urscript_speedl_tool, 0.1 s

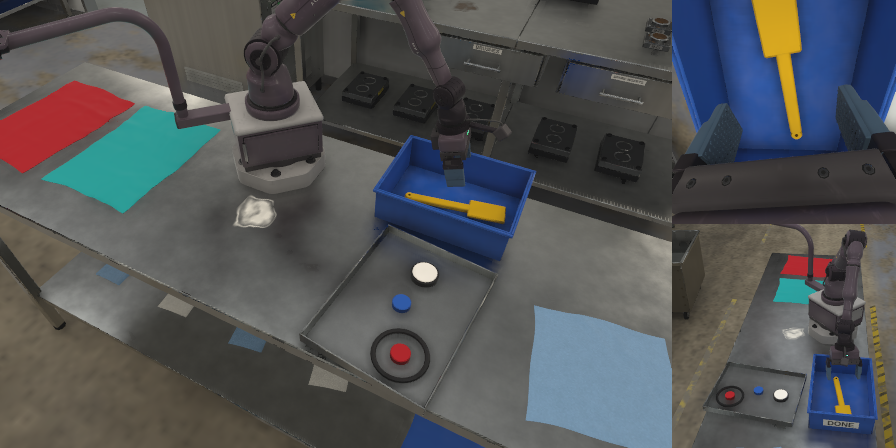R 268 686 825, 26 96 -9, -30 -1 -95, 94. Camera 1664, 0 73 69, 100 1 0

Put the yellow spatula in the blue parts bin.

speedl(in_tool([-0.021, -0.005, -0.169, 0.00, 0.00, 0.00]), a=5)
rq_move(0)
